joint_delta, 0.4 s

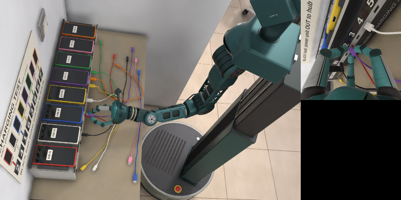R joints -44 -8 103 53 25 123, 483 268 73, 86 37 -36, -33 -14 -93, 19, tips 0 -17 153, 16 9 153, -16 9 153. Torso joints 663. Base. Camera 205 733 1228, 7 -49 -87, -89 -41 17

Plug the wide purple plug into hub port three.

R500500495493503507501t500500500i500500500m500500500 B500500500
